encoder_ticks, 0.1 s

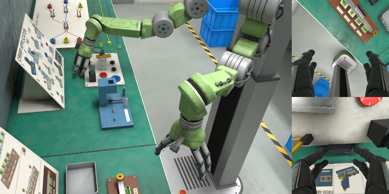R joints 15 8 32 53 159 84 57, 625 -326 832, 37 -5 -93, 11 99 -1, 67, tips 19 -42 147, 18 42 147, -18 42 147, -18 -42 147. L joints 41 -21 87 47 120 148 -151, 386 461 998, -1 0 -100, 65 -76 0, 126, tips 18 74 147, 18 -74 147, -18 -74 147, -18 74 147. Torso joints 774. Base. Camera 682 970 1681, -24 -74 -62, -96 26 7
2214,2139,2409,2651,3852,3004,2697,67,19,-42,147,18,42,147,-18,42,147,-18,-42,147,2513,1808,3033,2583,3411,3732,336,126,18,74,147,18,-74,147,-18,-74,147,-18,74,147,774,0,0,2048

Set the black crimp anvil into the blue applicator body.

2214,2144,2398,2644,3859,2988,2701,68,19,-42,147,18,42,147,-18,42,146,-18,-42,147,2513,1808,3033,2583,3411,3732,335,126,18,74,147,18,-74,147,-18,-74,147,-18,74,147,774,0,0,2048
